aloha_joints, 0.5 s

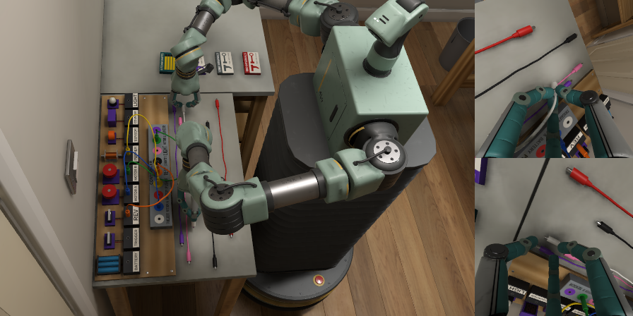R joints 73 48 -90 110 -138 101 122, 452 -246 51, 0 -4 -100, 0 100 -4, 29, tips 0 -37 146, 13 8 146, -13 7 147. L joints 85 16 -112 99 -144 124 134, 445 159 58, 0 53 -85, -1 85 53, 1, tips 0 11 147, 5 -5 145, -5 -5 145. Torso joints 390. Base. Camera 534 718 1297, -16 -51 -85, -99 10 12
[1.481, 0.272, -1.959, 1.735, -2.518, 2.159, 2.343, 0.01, 0.000, 0.011, 0.147, 0.005, -0.005, 0.145, -0.005, -0.005, 0.145, 1.271, 0.834, -1.570, 1.915, -2.406, 1.762, 2.127, 0.21, 0.000, -0.037, 0.146, 0.013, 0.008, 0.146, -0.013, 0.007, 0.147, 0.390, 0.000, 0.000, 0.000]

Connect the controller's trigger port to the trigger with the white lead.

[1.382, 0.527, -1.672, 1.900, -2.441, 1.925, 2.352, 0.00, 0.000, -0.003, 0.139, -0.008, 0.004, 0.136, 0.009, 0.005, 0.136, 1.261, 0.806, -1.578, 1.909, -2.425, 1.763, 2.143, 0.21, 0.000, -0.037, 0.146, 0.013, 0.008, 0.146, -0.014, 0.008, 0.147, 0.390, 0.000, 0.000, 0.000]
